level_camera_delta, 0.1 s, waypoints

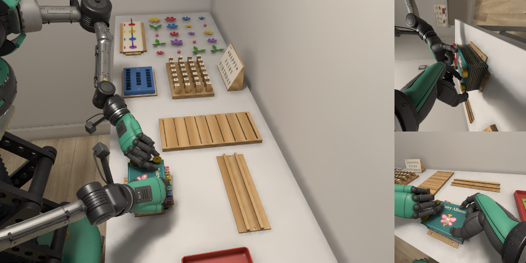R -109 659 607, -15 74 66, 97 0 22, 38, tips 18 11 125, 16 84 125, 6 44 72, -10 41 65, -22 39 58. L -103 662 712, 76 64 -5, -1 9 100, 23, tips 16 -21 124, 16 -75 126, 7 -44 69, -10 -42 60, -22 -40 55. Base. Camera 719, 1 62 78, 100 -2 0

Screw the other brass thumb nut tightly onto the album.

R499504500499500501499t497500500i499500500m500500499r500500500l501500499 L502491499494485513503t499502500i499500500m500500505r500501505l501500503 B500500500
